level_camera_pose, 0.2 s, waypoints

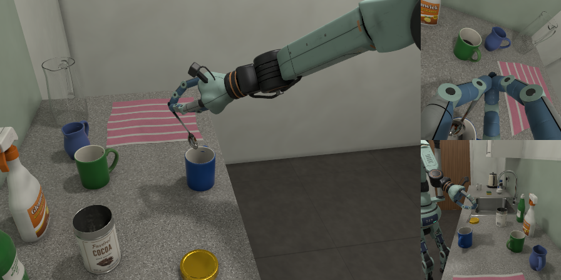R -83 427 784, -84 46 28, 30 -4 95, 0, tips 0 -6 147, 6 5 147, -5 4 147. Camera 672, 0 56 83, 100 1 0
R479607446416546528530496595000t500500500i500500500m500500500

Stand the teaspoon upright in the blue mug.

R480608451415542531533499594017t500518489i478486483m522487483
